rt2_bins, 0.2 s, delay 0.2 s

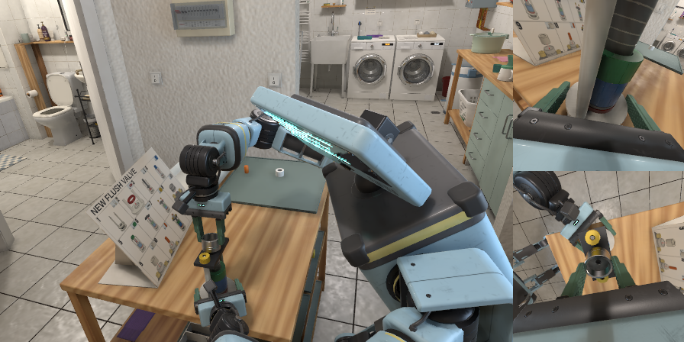R 506 -25 1016, -1 7 -100, 97 -24 -3, 46. L 508 -22 842, 29 -91 -30, -95 -30 1, 99. Base. Camera 327 641 1553, 7 -88 -47, -100 -5 -6

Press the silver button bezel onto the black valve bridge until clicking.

0 128 127 127 130 129 128 174 128 128 128 128 128 128 51 128 128 128
